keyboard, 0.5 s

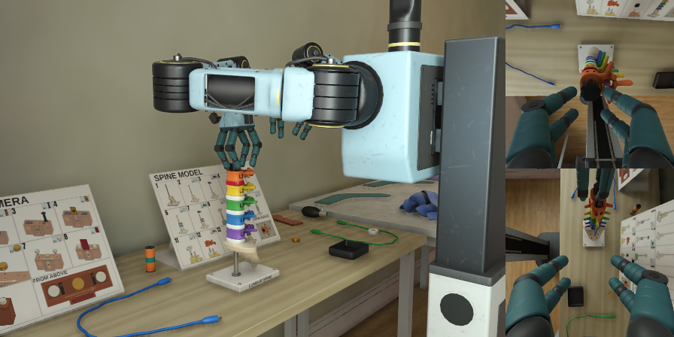R 95 95 1314, -26 92 -29, -74 0 67, 57, tips 19 -37 131, 19 37 131, -19 37 131, -19 -37 131. L -33 158 1180, 6 100 -6, 68 0 73, 34, tips 18 25 131, 19 -25 131, -19 -25 131, -19 25 131. Base. Camera 466, 0 15 99, 100 1 0

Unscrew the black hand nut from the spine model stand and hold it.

L> a19 s1 e64 x1
